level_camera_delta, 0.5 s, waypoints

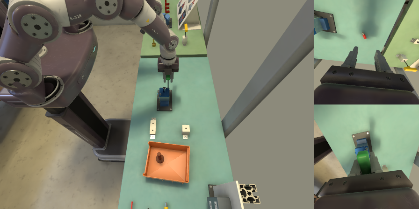R 23 583 518, 0 100 -1, 100 0 -6, 24. L 11 553 740, 19 98 2, 5 -3 100, 50. Base. Camera 1602, -5 85 53, 100 6 0

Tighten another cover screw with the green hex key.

R499502500500544500476 L500500500 B500500500
